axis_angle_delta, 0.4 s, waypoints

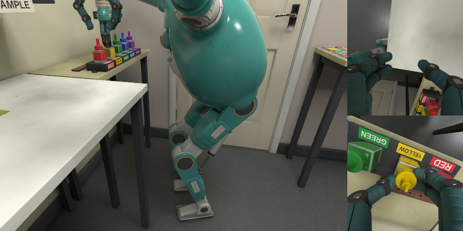R 427 -180 906, 0 -1 -100, -10 100 -1, 24, tips 0 -21 145, 12 20 146, -12 20 145. L 355 249 1015, 0 0 -100, 98 -17 0, 42, tips 0 30 146, 12 -29 147, -12 -29 146. Base. Camera 217 886 1056, -9 -88 -46, -100 10 1

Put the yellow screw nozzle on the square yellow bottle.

right position: 0.1 -0.1 -0.1; rotation: 0.01 0.00 -1.00 10.9; gripper: 1.9; thumb: 0.0 0.1 0.0; index: 0.0 -0.1 -0.1; middle: 0.0 -0.1 0.0
left position: 0.0 0.0 0.0; gripper: 4.3; thumb: 0.0 0.0 0.0; index: 0.0 -0.1 0.0; middle: 0.0 0.0 0.0
base: 0.0 0.0 0.0
